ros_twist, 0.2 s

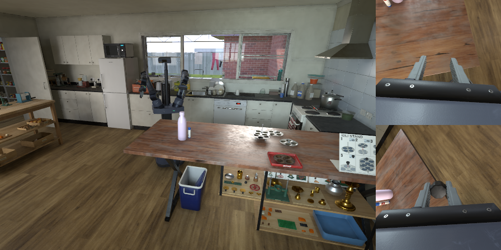R 497 -405 359, 55 -26 -80, -79 -46 -40, 30. L 528 87 364, 43 -41 -80, -69 -73 0, 48. Base. Camera 3059 -491 894, -91 24 -34, 26 97 0

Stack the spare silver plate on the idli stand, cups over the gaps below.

right_twist: {linear: {x: 0.000, y: 0.000, z: 0.000}, angular: {x: 0.00, y: 0.00, z: 0.00}}
right_gripper: {position: 0.000}
left_twist: {linear: {x: 0.000, y: 0.000, z: 0.000}, angular: {x: 0.00, y: 0.00, z: 0.00}}
left_gripper: {position: 0.048}
cmd_vel: {linear: {x: 0.041, y: 0.102}, angular: {z: -0.03}}
